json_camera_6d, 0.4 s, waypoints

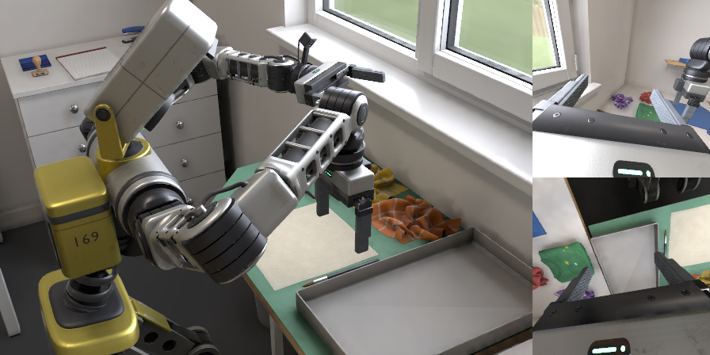R 124 80 1034, 5 86 50, -44 -43 79, 110. L 180 -167 1198, 71 24 -67, -68 50 -54, 110. Base. Camera 875, -5 -86 -50
{"right": {"position": [0.124, 0.080, 1.034], "rotation": [-0.899, 0.259, -0.354, -0.436, -0.435, 0.788], "gripper": 0.110}, "left": {"position": [0.180, -0.167, 1.198], "rotation": [-0.205, -0.832, -0.516, -0.677, 0.501, -0.539], "gripper": 0.110}, "base": [0.000, 0.000, 0.000]}

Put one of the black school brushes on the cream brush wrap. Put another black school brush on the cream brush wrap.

{"right": {"position": [0.124, 0.080, 1.034], "rotation": [-0.899, 0.259, -0.354, -0.436, -0.435, 0.788], "gripper": 0.110}, "left": {"position": [0.207, -0.141, 1.324], "rotation": [0.266, -0.911, -0.317, -0.284, 0.240, -0.928], "gripper": 0.110}, "base": [0.000, 0.000, 0.000]}
